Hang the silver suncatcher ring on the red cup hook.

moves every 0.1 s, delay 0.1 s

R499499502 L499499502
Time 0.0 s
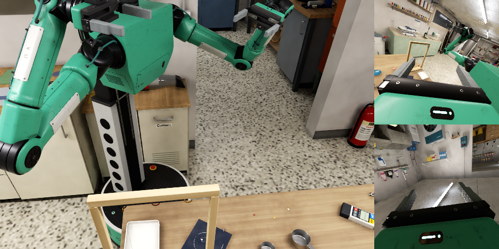C537 R471548408592508463538500593110e391617380 L550575481435508424425479562110e568646576

R501502500501500500500
R504506496502499499492
R510514489504499498500
R516522481506498498493
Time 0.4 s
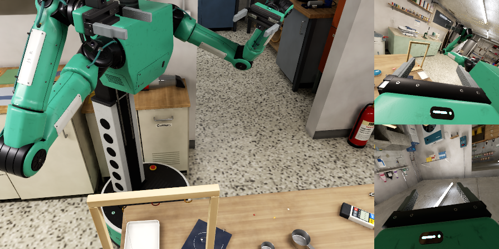C537 R473552405593508464537496593102e396624380 L550575481435508424425479562110e568645576

R520528475508497498500
R522532471509497497493
R524536471509499497500
R524538473510500497494e520553527 L499499503
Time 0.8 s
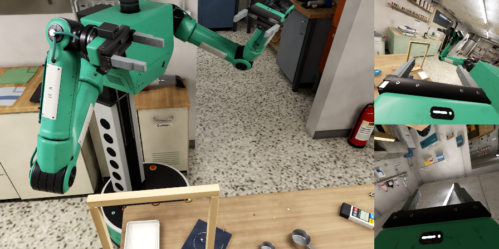C537 R483566391595508469532482593088e408648387 L550575481435508424425479562110e568645576

R524540477510501498500e516547528
R524543480509503499495e509541528
R523546484508507501500e505536528
R521549489508510502497e503532528
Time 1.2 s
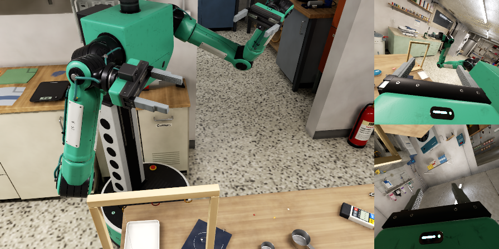C537 R494586381593511465537469588077e413667399 L550575481435508424425479562110e569646576

R519550496507513504500e503528528
R518551501506515505500e504525527
R517550504506516506500e507522525
R515549506506517507495e511520524
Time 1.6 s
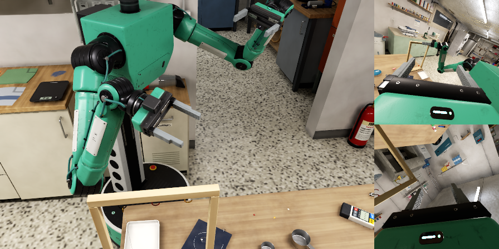C537 R502608380583522448556463574074e415679411 L550575481435508424425479562110e568646576

R514547506505518507500e514518525
R513547505505518507500e515518526
R513545505505517506500e517516525
R512545505506517506496e518515525
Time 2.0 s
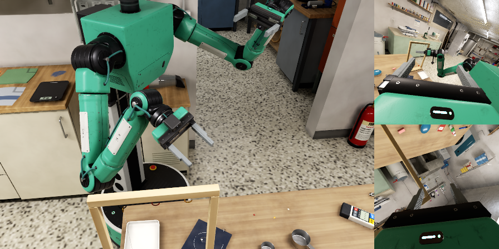C537 R509630382564534431577464553069e421687423 L550575481435508424425479562110e568646576

R512545506506517507500e519513526
R512545506506517507500e520511526
R511545506505517507500e520510525
R511545507505517507495
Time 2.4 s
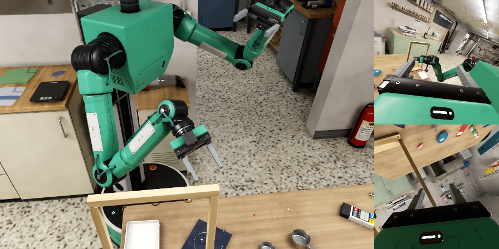C537 R514650384540546421591469528065e429692434 L550575482435508424425479562110e568646576

R512544507506517507500
R512545507506517506500
R512545507505517506500
R511545508505517507495
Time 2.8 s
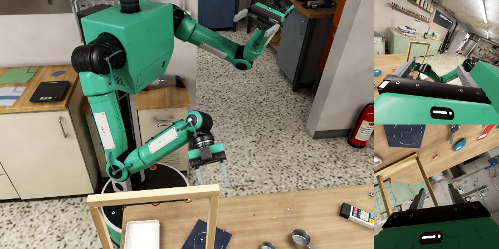C537 R520670387514556418597477501060e438694443 L550575482435508424425479562110e569645576

R512546508506517507500
R513547508506517506500
R513547509506517506500e534497532
R513548509506517506496e537494535
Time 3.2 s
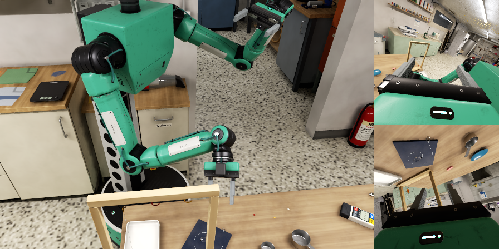C537 R526692390487563423596488474055e450694454 L550575481435508424425479562110e569646576

R513547511505516506500e534490524
R511542509504514505500
R508532506504511504500
R505521504503507502500
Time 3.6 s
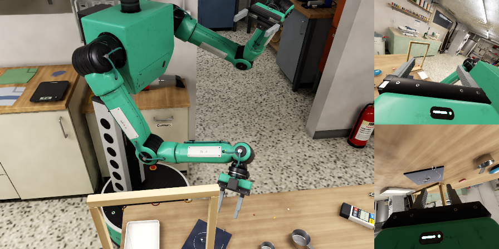C537 R531710393466566433588498453051e463689460 L550575482435508424425479562110e568645577

R503511502502503501500
R501504501501501500500
L498499500
R499499500
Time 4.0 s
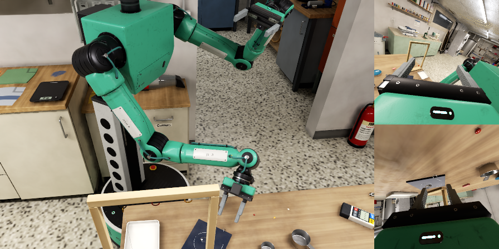C537 R532713394463567435587500451051e465688461 L550575482435508424425479562110e568645577

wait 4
R498498500
hold
hold
R498500500500500500492
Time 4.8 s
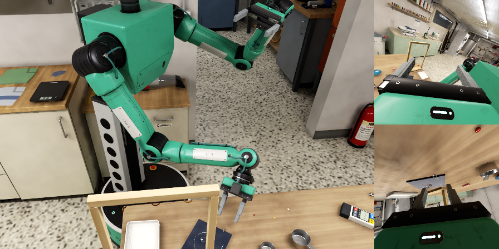C537 R532713394463567435587500451051e465688461 L550575482435508424425479562110e568645577

R497504498
R496508495500500500486
R494513492
R493517491500499500493
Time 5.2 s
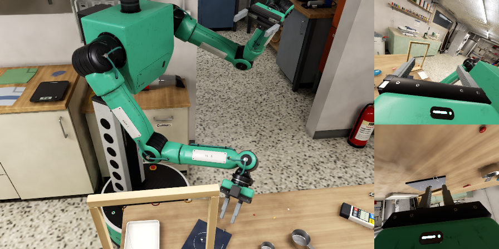C537 R531717392463567435587500451029e464689460 L550575482435507424425479562110e568645576

R494517492
R495513493
R496509495
R497505498
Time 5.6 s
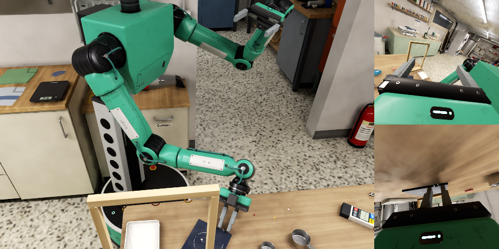C537 R529723389464567435587500451022e462690459 L550575482435508424425479562110e568645577

R499502500
hold
hold
hold
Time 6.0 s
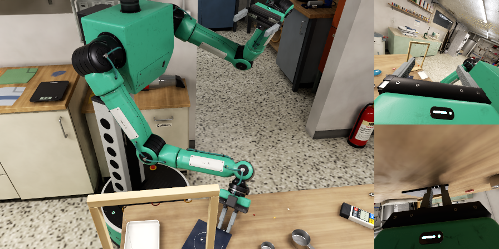C537 R529723389463566435587500451022e462690458 L550575482435507424425479562110e568645577

R499501500
R499500501501500499497
hold
R500500500500500500497
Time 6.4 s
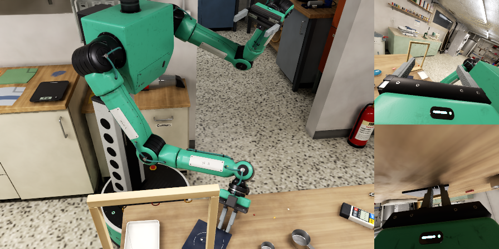C537 R529724389464567435587500451019e462690459 L550575482435508424425479562110e568646576

hold
R499499500500500500497
hold
R499499500500500499497
